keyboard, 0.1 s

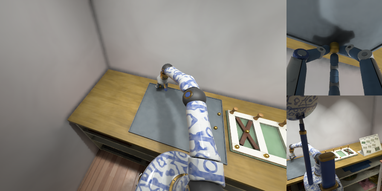R 143 738 714, -6 94 34, -94 -17 30, 12, tips 0 -18 145, 14 10 146, -6 4 142. Base. Camera 776, 0 78 63, 100 0 0

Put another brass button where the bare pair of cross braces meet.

> d14 r7 s9 x12
